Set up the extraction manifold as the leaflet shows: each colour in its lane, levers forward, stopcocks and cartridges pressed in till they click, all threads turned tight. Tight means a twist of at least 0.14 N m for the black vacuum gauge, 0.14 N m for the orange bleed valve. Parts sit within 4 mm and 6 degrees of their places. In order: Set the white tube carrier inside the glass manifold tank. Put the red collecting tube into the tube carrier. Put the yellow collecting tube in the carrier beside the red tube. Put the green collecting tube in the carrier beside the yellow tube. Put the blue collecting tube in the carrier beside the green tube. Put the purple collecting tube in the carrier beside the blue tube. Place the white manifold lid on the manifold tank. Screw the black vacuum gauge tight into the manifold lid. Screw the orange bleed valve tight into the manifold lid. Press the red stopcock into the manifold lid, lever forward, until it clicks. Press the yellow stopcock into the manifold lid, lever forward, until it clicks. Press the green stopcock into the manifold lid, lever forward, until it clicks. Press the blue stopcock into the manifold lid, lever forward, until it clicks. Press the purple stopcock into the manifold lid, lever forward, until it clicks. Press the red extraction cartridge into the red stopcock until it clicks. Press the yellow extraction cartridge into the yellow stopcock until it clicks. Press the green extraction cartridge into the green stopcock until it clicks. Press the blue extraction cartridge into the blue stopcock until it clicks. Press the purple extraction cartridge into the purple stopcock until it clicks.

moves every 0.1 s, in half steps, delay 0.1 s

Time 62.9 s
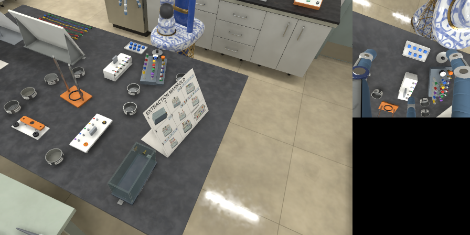C551 R422705662501600500580500441142t500418647i571541647m429541647e481644717

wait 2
Re500494500
R500502500e500486500
Re500478500
Re500474500
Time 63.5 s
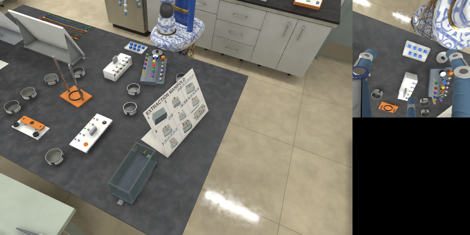C551 R422706662501600500580500441142t500418647i571541647m429541647e481642717

Re500470498
Re500464498
Re499460496
R500500498e499458496
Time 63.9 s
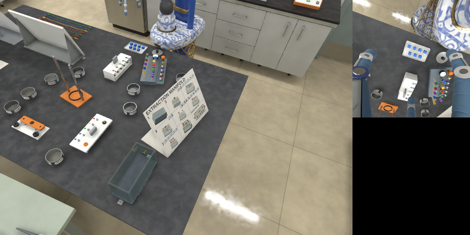C551 R422706662501600501580500441142t500418647i571541647m429541647e481634717

Re497458495
Re498456492
Re498456490
Re498456490
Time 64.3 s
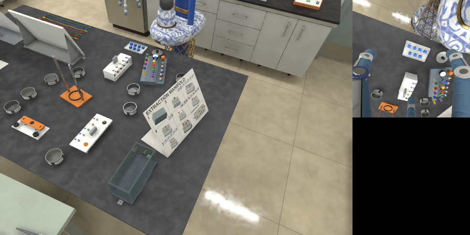C551 R422706662501600500580500440142t500418647i571541647m429541647e481625715

Re498460488
R500498500e499464488
Re500470490
Re498476492
